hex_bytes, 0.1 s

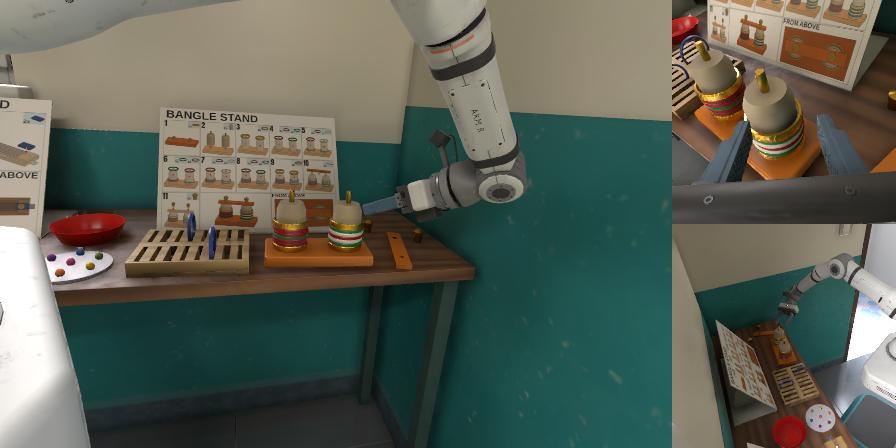R 95 182 669, -74 43 51, 59 7 80, 55. Base. Camera 302, 2 32 95, 100 -7 0

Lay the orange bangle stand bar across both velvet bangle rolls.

8078487EC79E75988582A800800800
